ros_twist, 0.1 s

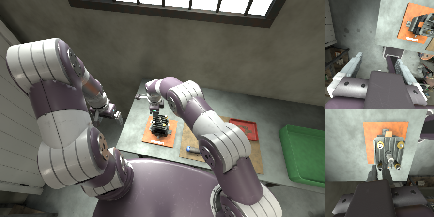R 448 150 977, 0 0 -100, -98 -18 0, 17. L 300 334 1084, -1 0 -100, 0 -100 0, 94. Base. Camera 11 17 1722, 54 11 -84, 21 -98 0

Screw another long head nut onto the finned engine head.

right_twist: {linear: {x: -0.006, y: -0.001, z: -0.005}, angular: {x: 0.01, y: 0.00, z: 2.18}}
right_gripper: {position: 0.017}
left_twist: {linear: {x: 0.000, y: 0.000, z: 0.000}, angular: {x: 0.00, y: 0.00, z: 0.00}}
left_gripper: {position: 0.094}
cmd_vel: {linear: {x: 0.000, y: 0.000}, angular: {z: 0.00}}
